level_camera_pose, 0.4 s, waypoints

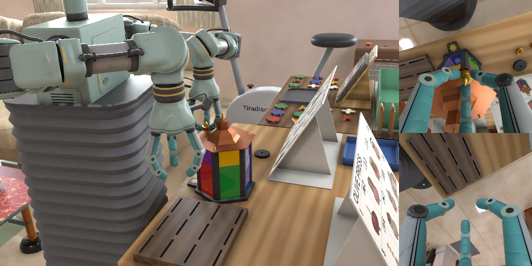R -70 392 734, 0 100 0, 15 0 -99, 44, tips 0 -30 147, 26 15 147, -26 15 147. L -6 466 1131, 0 100 0, 13 0 99, 20, tips 0 18 146, 16 -10 145, -15 -8 145. Base. Camera 1412, -2 40 92, 100 6 0
R482598434500600500515500401044t500500500i500500500m500500500 L499617533500600500513500599020t500500500i500500500m500500500 B500500500

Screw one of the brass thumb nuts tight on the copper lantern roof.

R482598434500600500515500401045t500501500 L498616533500600500594500534005t500488494i487509492m513507494
